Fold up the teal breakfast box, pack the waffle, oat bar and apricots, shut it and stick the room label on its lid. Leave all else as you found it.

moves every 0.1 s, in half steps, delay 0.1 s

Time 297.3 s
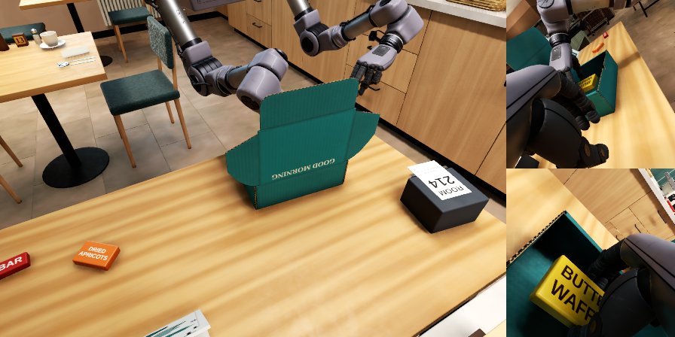C541 R527624405509598481594498534053t515512625i523579626m505579625r488542556l472539552e462596469 L572607461477595480572531562026t515474625i522433625m505433626r489460566l473462559e552596539

R500570500
R498544499
hold
hold
R500500500
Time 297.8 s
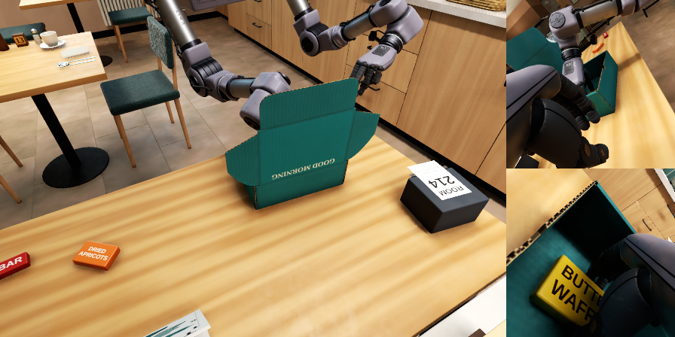C541 R526635404507598481594500534053t515512625i523579626m505579625r488542556l472539552e461597471 L572607461477595480572531562026t515474625i522433625m505433626r489460566l473462559e552596539

Rt502519498m500492499r500501500l500501499
hold
Rt502514498i500493499m500494499
Rt500505500i500498500m500498500l500499500
Rt499500500i500501500m500500499r500499500l500499501
Rt500499500m500501500
Ri500501500
Rt500499500i500501500m500501500
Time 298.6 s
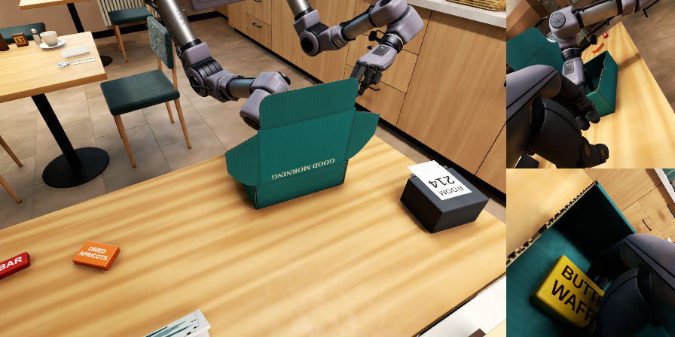C541 R526635404507598481594500534057t515509625i524581626m505581626r488542556l472539552e461597471 L572607461477595480572531562026t515474625i522433625m505433626r489460566l473462559e552596539

Rt500498500i500503500m500503500
Rt500494500i501508500m500507500r500499503l500499502
Rt500495500r500499505l500499504
Rt500498500i500504500r500498506l500499505
R500496500r500499506l500499505
R500470500r500499505
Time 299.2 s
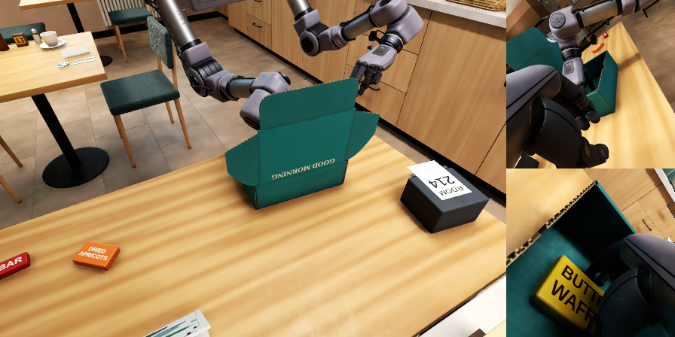C541 R526635405507598481594500534069t515504625i524588626m505588626r489540562l473538556e461597471 L572607461477595480572531562026t515474625i522433625m505433626r489460566l473462559e552596539

R500440500
R499424498501500496500l500500501
R499424498504500493500
R498426499506500486500
R489430497507500481500t500501500i500499500m500498500
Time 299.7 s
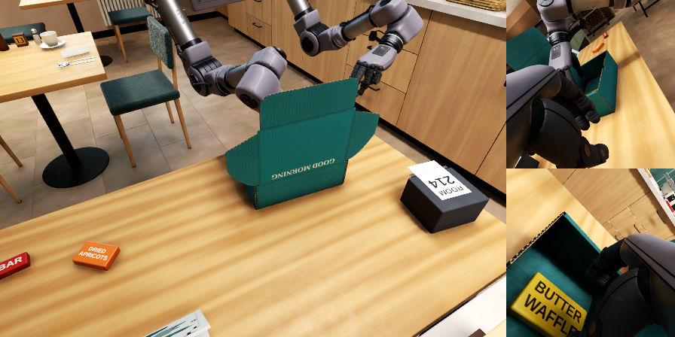C541 R526618404511598482594495534068t515505625i524588626m505588625r489540566l473538559e462596469 L572607461476595480572531562026t515474625i522433625m505433626r489460566l473462559e552596539

R452444487501500489500t500504500i500496500m500495500
R416460477494500502500
R393476471491500511500t500504500i500496500m500495500
R387490469492502515500t500504500i500496500
R385500469492506517500t501500500i500500499m500499500
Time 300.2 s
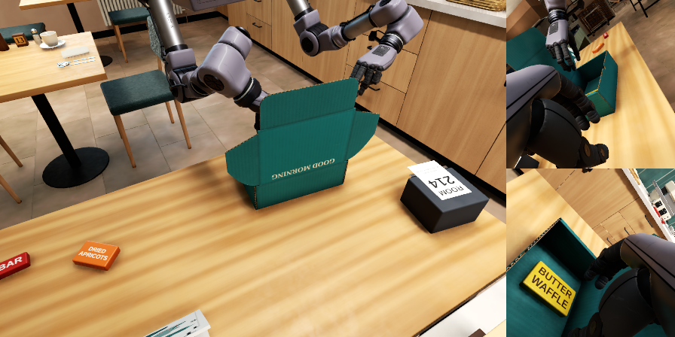C541 R508607399513597478594495534059t515509625i524584626m505582626r489540566l473538559e448597461 L572607461476595480572531562026t515474625i522433625m505433626r489460566l473462559e552596539

R385504471494508516500t500505500i500498500m500497500
R387508469495510518500t500501500m500500499
R388510466497514518500t500502499i500498500m500499499
R391514463499518517500t500500499m500501500
R388518460501522516500t499500500
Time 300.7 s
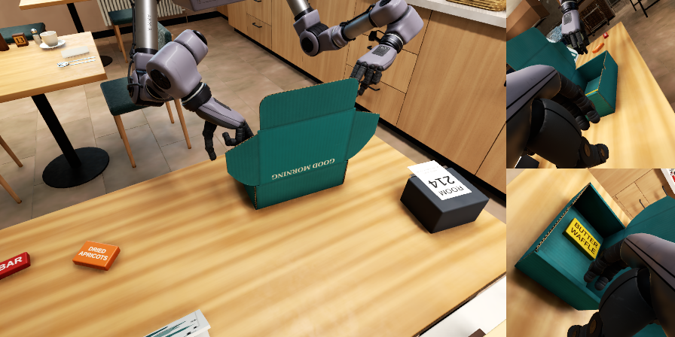C541 R477608391496596473596511524053t515512624i524581625m505580625r489540566l473538559e420597454 L572607461476595480572531562026t515474625i522433625m505433626r489460566l473462559e552596539

R391520457502526514500t500500501
R394522452501530510500
R397524447502534508500
R398524445502536506500
R399522440499536502500
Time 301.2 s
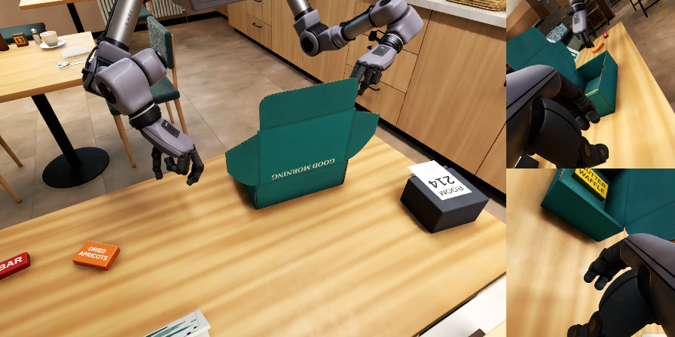C541 R448614378479596479598521498054t515513625i524581625m505581625r489540566l473538559e394586450 L572607461476595480572531562026t515474625i522433625m505433626r489460566l473462559e552596539

R398522438496538499500
R399518440495538497500
R398516438493538496500
R398514438490538495500
R396512439488538495500
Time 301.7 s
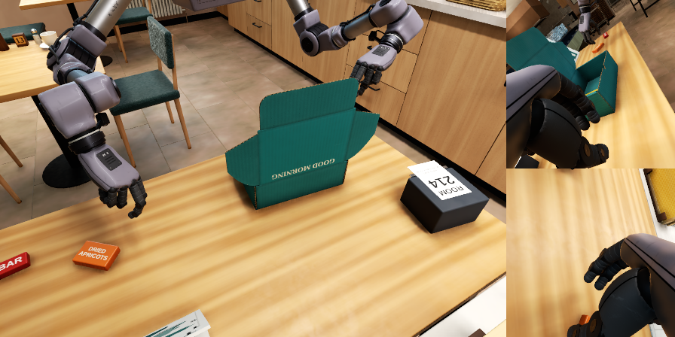C541 R420619362474595484591519464053t515513625i524581625m505581625r489540566l473538559e377573449 L572607461476595480572531562026t515474625i522433625m505433626r489460566l473462559e552596539

R395508441488536495500
R394504444486536494500
R393502448482534495500
R392500451480532496500
R391498457480532496500
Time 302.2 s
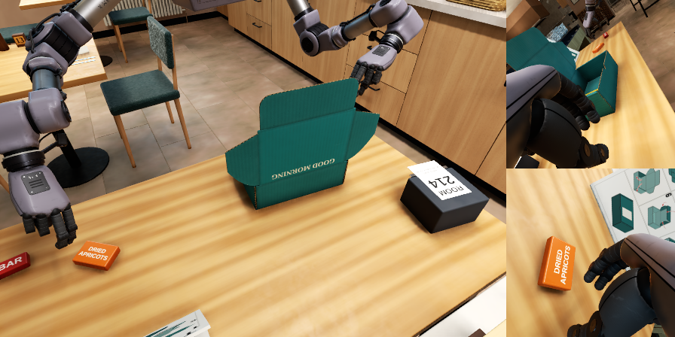C541 R392620347474595481575508434053t515513625i524581625m505581625r489540566l473538559e369564449 L572607461476595480572531562026t515474625i522433625m505433626r489460566l473462559e552596539

R388498458477532494500
R388504466476528497500
R399510476479524498500
R433510486485516500500
R480506496494506500500
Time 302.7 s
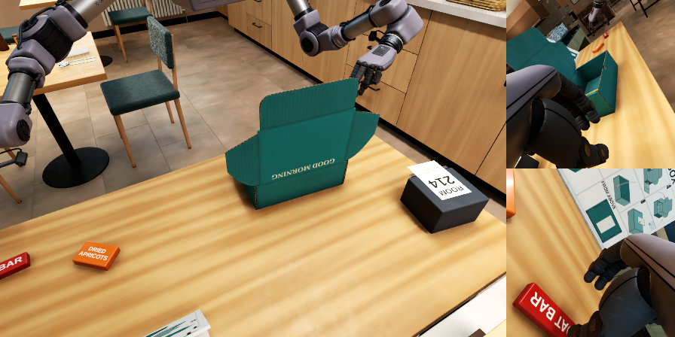C541 R363620337472591471555491417053t515513625i524581625m505581625r489540566l473538559e366559450 L572607461476595480572531562026t515474625i522433625m505433626r489460566l473462559e552596539

hold
R502504499
R500502500
R500504500t500501499i500498500m500498500
R499520496503500503500t500503499
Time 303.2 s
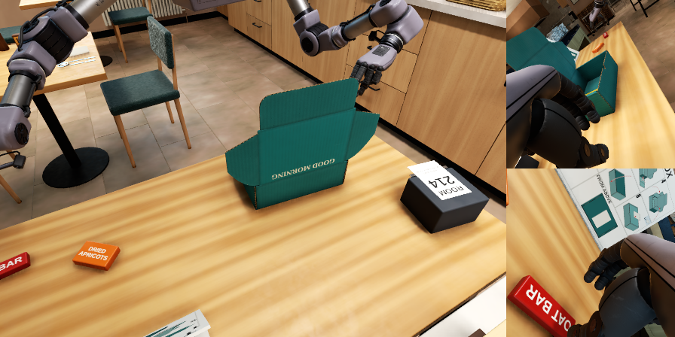C541 R362621337471591470554489417053t515513625i524581625m505581625r489540566l473538559e366560450 L572607461477595480572531562026t515474625i522433625m505433626r489460566l473462559e552596539

R496538495507502504500t500509499i500496500m500496499r500501499l500500499
R501546496508502506500t500501500i500499500m500499500r500500501l500500501
R501546496508502506500r500500501l500500501
R499546498508500506500
R501542498507500504500
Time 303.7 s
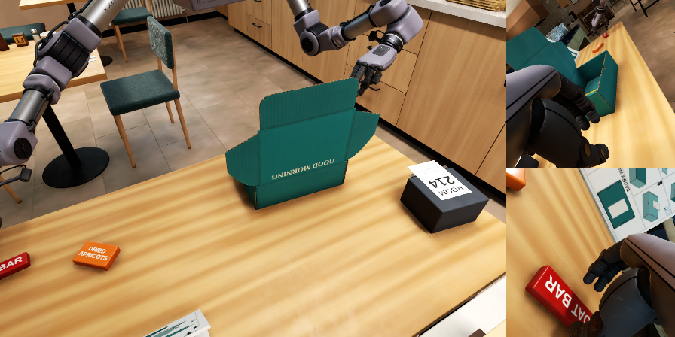C541 R362631336468591476554497416048t515516624i523578625m505579625r489540566l473538560e376568446 L572607461477595480572531562026t515474625i522433625m505433626r489460566l473462559e552596539

R502528499
R502510499501500502500
R498502501501500502500
Rt500502500i500499500m500498500
Rt500505500i500495500m500495500
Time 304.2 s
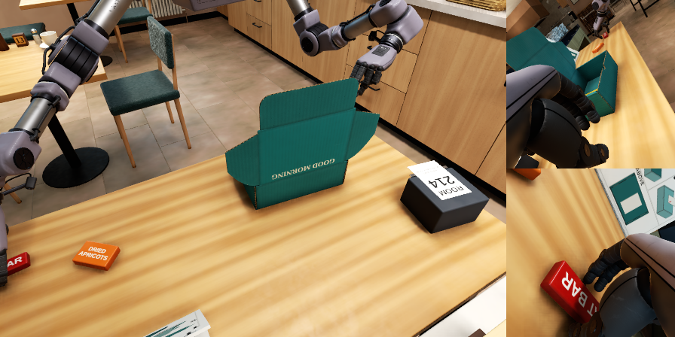C541 R362636336466591478554500416048t515515624i523579625m505579625r489540566l473538560e383570442 L572607461476595480572531562026t515474625i522433625m505433626r489460566l473462559e552596539

Rt500508500i499492500m500492500
Rt500510500i499489500m500490500
Rt500501500i500499500m500499500l500500499
Rt500507499i500498500m500497499r500500498l500500498
Rt501512497i500496499m500495498r500500497l500500497
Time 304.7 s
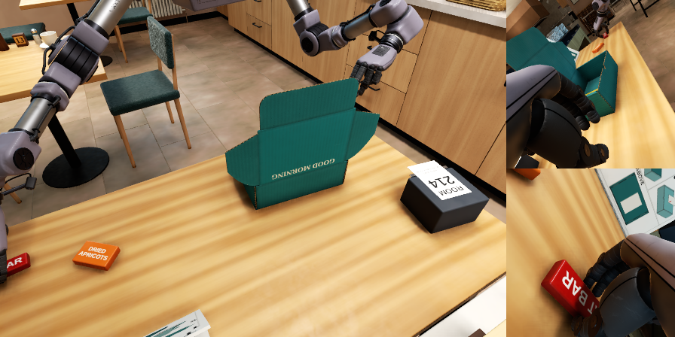C541 R362636336466591478554500416033t515522624i523571625m505571625r489540566l473538559e383570442 L572607461477595480572531562026t515474625i522433625m505433626r489460566l473462559e552596539

Rt501511498i500496499r500500497
R498494501t501510498i500494499m500493498r500500497l500500498
R498470501495500497500r500500497l500500498
R496444501490500495500r500500497l500500498
R497432503488500493500t500511498i500494499r500500497l500500498
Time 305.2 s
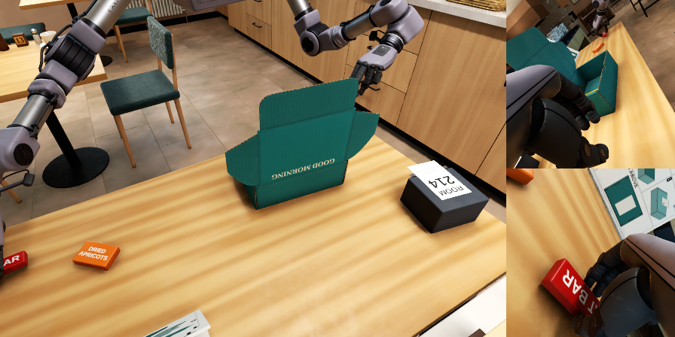C541 R362632336467591476554497416030t515525624i523570625m505570625r489540561l473538556e380569443 L572607461477595480572531562026t515474625i522433625m505433626r489460566l473462559e552596539

R501434502489500493500t501513497i500493499m500493498r500501497l500500498
R504458501494500493500t501515496m500492497r500501497l500501498
R502486499t501513497m500493498l500501498
Rt501510498i500495499m500494499r500501498l500501498
hold
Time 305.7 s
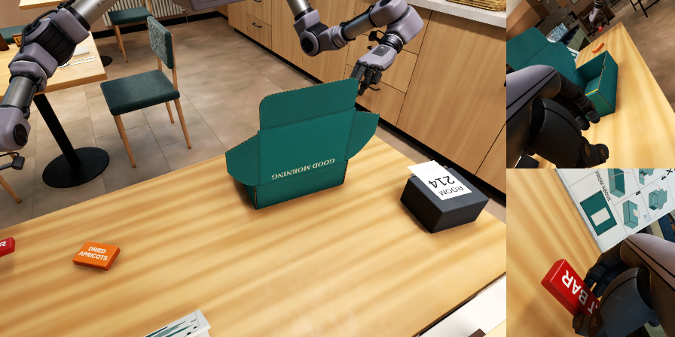C541 R362621336471591470553490416029t515525624i522569625m505569625r488541557l473539553e368561449 L572607461476595480572531562026t515474625i522433625m505433626r489460566l473462559e552596539

Rm500494498r500501499l500501499
Rr500501500
hold
R499500498
hold
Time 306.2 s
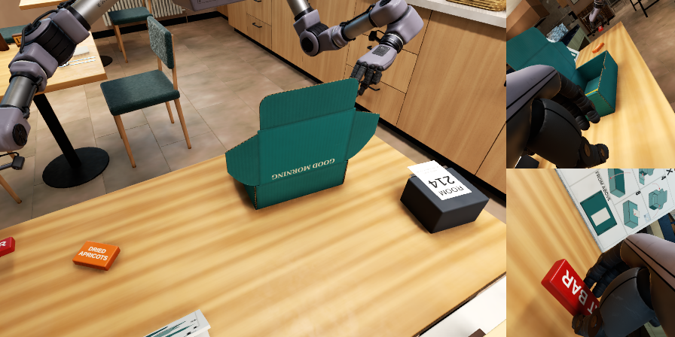C541 R362621336471591470553490416030t515525624i522569625m505569625r488543556l472540551e368561449 L572607461477595480572531562026t515474625i522433625m505433626r489460566l473462559e552596539

hold
hold
R543486504506488500500
R588476509513478500500
R611480517513474502500t500512497
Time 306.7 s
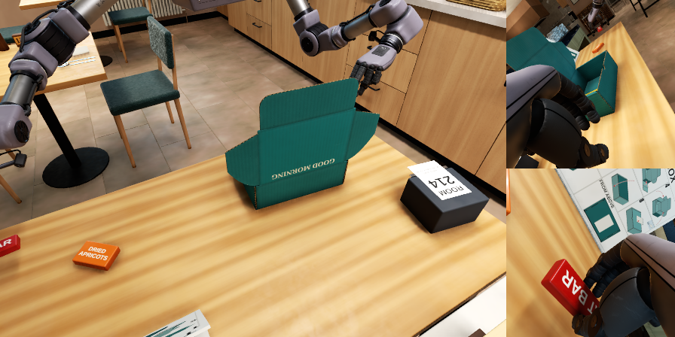C541 R368619337472592471558492419030t515525624i522569625m505569625r488543556l472540551e368561449 L572607461476595480572531562026t515474625i522433625m505433626r489460566l473462559e552596539

R616492526513472502500t500514497i500494498m500493498
R615498535514470504500t501515496i500493498
R614496539514468504500t501516496m500492497
R613494544512466505500
R610494549510466505500
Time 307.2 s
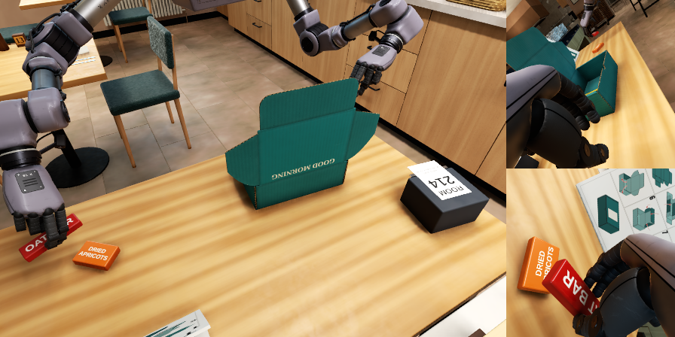C541 R398617345475594475578504437029t515525624i522569625m505569625r488543556l472540551e369563449 L572607461477595480572531562026t515474625i522433625m505433626r489460566l473462559e552596539

R606494554508468506500
R604490557506466507500
R601486560506466505500
R602484564504464505500
R596484565502464506500
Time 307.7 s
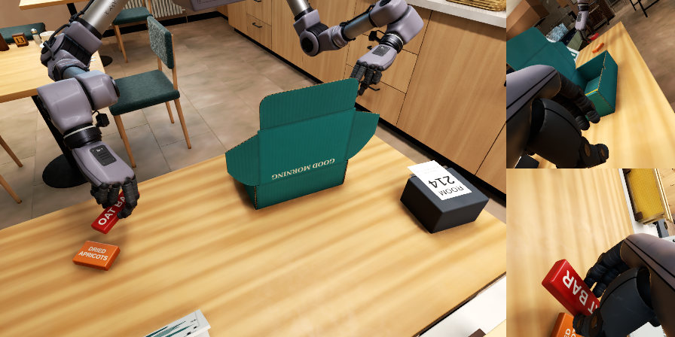C541 R426614360478594473593512464029t515525624i522569625m505569625r488543556l472540551e374571450 L572607461477595480572531562026t515474625i522433625m505433626r489460566l473462559e552596539

R595482568501464504500
R593480568499466502500
R598478569498466501500
R597480567498466499500
R598482563496468495500
